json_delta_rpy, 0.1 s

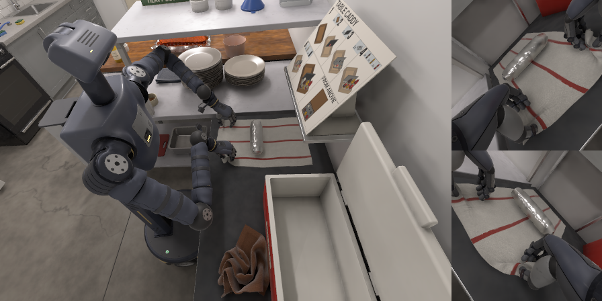R 400 51 14, 2 1 -100, 98 21 2, 14, tips 16 34 122, 21 60 124, 4 66 125, -12 61 122, -28 63 110. L 428 269 16, 1 0 -100, -92 39 -1, 39, tips 15 -19 125, 21 -73 125, 4 -73 125, -12 -73 121, -27 -75 109. Base. Camera 407 -580 848, 0 62 -78, 99 -11 -9

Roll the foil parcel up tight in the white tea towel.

{"right": {"grip": 0.18, "thumb": {"thumb_x": -0.3, "thumb_y": -0.9, "thumb_z": 0.0}, "little": {"little_x": 0.5, "little_y": -0.9, "little_z": 0.0}}, "left": {"grip": 0.39, "thumb": {"thumb_x": -0.9, "thumb_y": -0.2, "thumb_z": 0.2}, "index": {"index_x": 0.0, "index_y": -0.9, "index_z": 0.0}, "middle": {"middle_x": 0.0, "middle_y": -1.9, "middle_z": 0.0}, "ring": {"ring_x": 0.0, "ring_y": -1.9, "ring_z": 0.0}}}
